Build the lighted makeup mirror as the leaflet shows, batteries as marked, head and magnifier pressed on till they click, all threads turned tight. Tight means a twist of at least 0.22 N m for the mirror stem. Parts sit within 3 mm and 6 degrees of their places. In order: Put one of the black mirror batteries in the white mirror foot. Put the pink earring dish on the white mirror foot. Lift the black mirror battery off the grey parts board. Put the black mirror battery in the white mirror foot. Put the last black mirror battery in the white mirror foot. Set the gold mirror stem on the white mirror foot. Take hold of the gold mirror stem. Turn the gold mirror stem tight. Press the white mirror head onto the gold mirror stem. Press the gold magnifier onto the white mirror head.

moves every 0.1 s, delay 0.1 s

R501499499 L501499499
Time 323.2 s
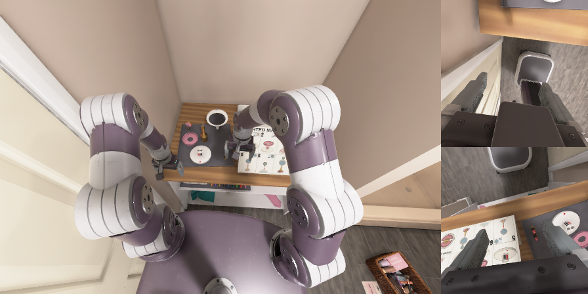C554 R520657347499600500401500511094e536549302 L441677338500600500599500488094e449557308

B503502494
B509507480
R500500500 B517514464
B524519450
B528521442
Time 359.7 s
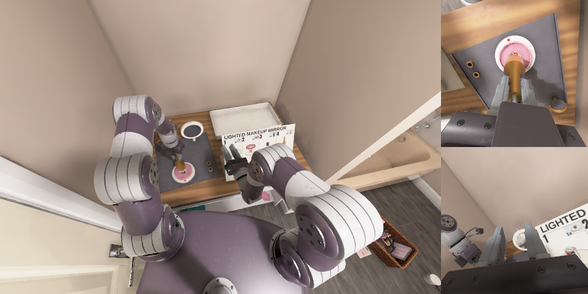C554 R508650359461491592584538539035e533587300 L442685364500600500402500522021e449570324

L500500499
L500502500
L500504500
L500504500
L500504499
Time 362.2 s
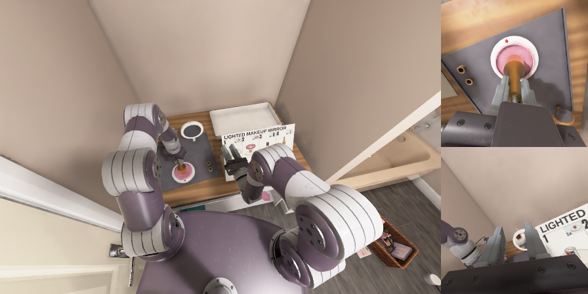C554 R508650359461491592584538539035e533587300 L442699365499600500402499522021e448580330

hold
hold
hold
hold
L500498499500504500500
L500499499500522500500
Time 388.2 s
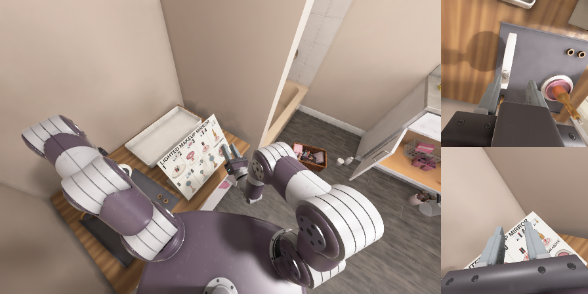C554 R508649359461491592584538539035e533586300 L364678342500600500585500448045e407573309

L494525503
L500525500
L502520499
L502511498
hold
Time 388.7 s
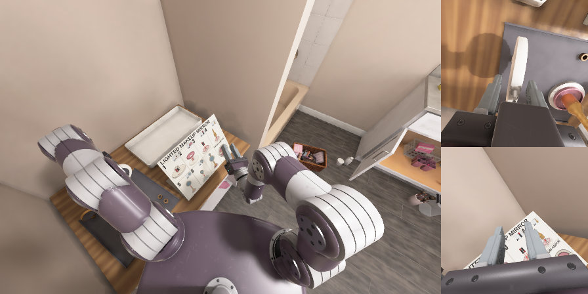C554 R508649359461491592584538539035e534586300 L361690343500600500585500448045e403585312

hold
hold
L501499499500500500460
L501499499500500500460
L501499499500500500469
hold
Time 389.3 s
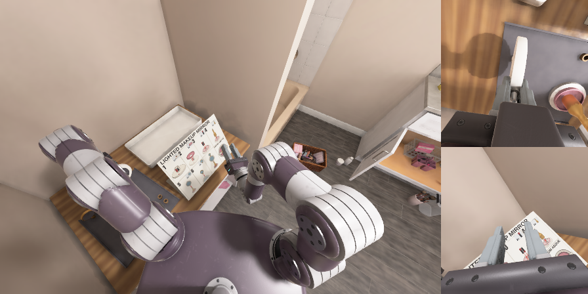C554 R508649359461491592584538539035e534586300 L361691343500600500585500448018e403586312

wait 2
L501484499
L502469497
L508463490501501502500
L514463481501501503500
L519463473500500503500
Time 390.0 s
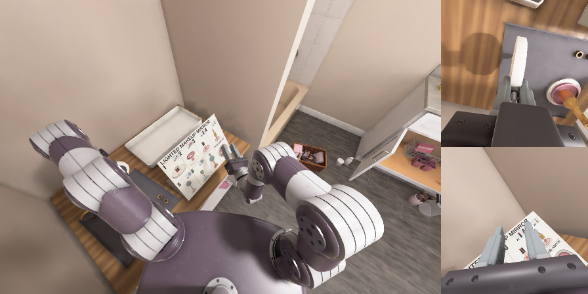C554 R508649359461491592584538539035e534586300 L363681342499600501585502448017e406577309

L522465469499500503500
L524467468498500503500
L524469467498500503500
L525470466497500503500
L526470465495499503500
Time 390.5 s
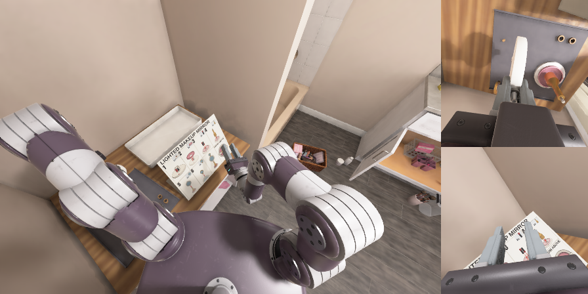C554 R508649359461491592584538539035e534586300 L374663327491600500585507447017e419556297

L526471465494498502500
L526472464494498501500
L527473464494498500500
L526475465493497499500
L522482470494497498500
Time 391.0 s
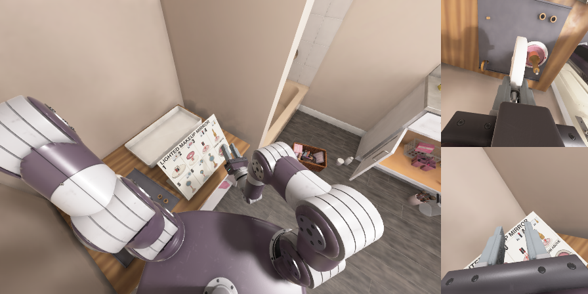C554 R508649359461491592584538539035e534586300 L388648308488599490586506449017e436542284

L517490477496497498500
L510495487497498499500
hold
Le495496504
hold
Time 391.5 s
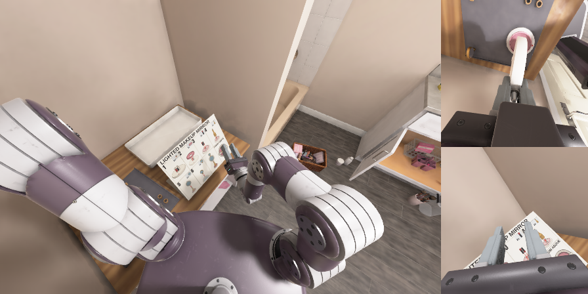C554 R508649359461491592584538539035e533586300 L395643298491598483588500452017e443539279

hold
hold
hold
L510500493501501500500
L516502489
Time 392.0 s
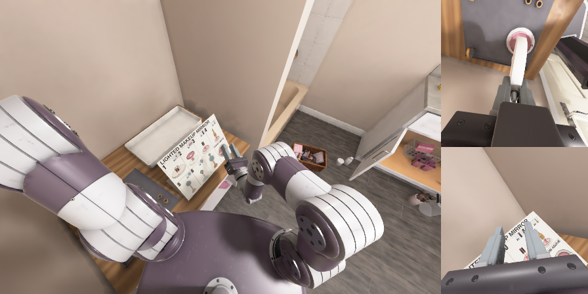C554 R508649359461491592584538539035e534586300 L396643298491598483588500452017e442538279

L513503491
L506503496
L501503499
L500502499
L499501497
